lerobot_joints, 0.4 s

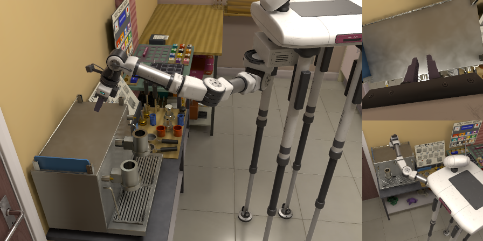R joints -46 101 71 59 90 86 0, 933 158 458, 42 -10 -90, -25 -97 -1, 21. Torso joints 688. Base. Camera 779 1365 1211, -12 -81 -57, -99 14 0
{"j1.pos": -46.5, "j2.pos": 100.9, "j3.pos": 71.4, "j4.pos": 59.3, "j5.pos": 90.2, "j6.pos": 85.8, "j7.pos": -0.2, "grip.pos": 19, "t1.pos": 687.7, "forward.pos": 0.0, "left.pos": 0.0, "turn_left.pos": 0.0}

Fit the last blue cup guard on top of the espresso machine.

{"j1.pos": -47.2, "j2.pos": 103.7, "j3.pos": 72.1, "j4.pos": 69.8, "j5.pos": 89.8, "j6.pos": 89.3, "j7.pos": -20.7, "grip.pos": 19, "t1.pos": 687.7, "forward.pos": -0.2, "left.pos": -0.2, "turn_left.pos": 0.0}
